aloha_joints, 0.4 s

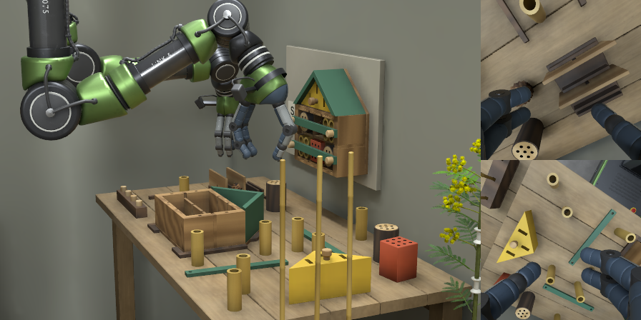R joints 16 -8 129 -25 -89 -145, 404 -365 260, 0 0 -100, -53 85 0, 40, tips 0 -29 145, 12 28 147, -12 28 147. L joints -8 17 78 -35 -74 -119, 613 203 143, 0 0 -100, 65 76 0, 61, tips 0 40 145, 12 -38 146, -12 -38 147. Torso joints 828. Base. Camera -263 -1590 555, 44 87 -22, 89 -45 -1
[-0.146, 0.298, 1.364, -0.604, -1.298, -2.070, 0.48, 0.000, 0.040, 0.145, 0.012, -0.038, 0.146, -0.012, -0.038, 0.147, 0.287, -0.147, 2.250, -0.438, -1.547, -2.531, 0.31, 0.000, -0.029, 0.145, 0.012, 0.028, 0.147, -0.012, 0.028, 0.147, 0.828, 0.000, 0.000, 0.000]

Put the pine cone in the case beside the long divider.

[-0.141, 0.298, 1.362, -0.602, -1.294, -2.073, 0.48, 0.000, 0.039, 0.145, 0.012, -0.038, 0.146, -0.012, -0.038, 0.147, 0.280, -0.147, 2.251, -0.443, -1.551, -2.527, 0.32, 0.000, -0.030, 0.145, 0.012, 0.028, 0.147, -0.012, 0.028, 0.147, 0.828, 0.005, -0.097, 0.073]
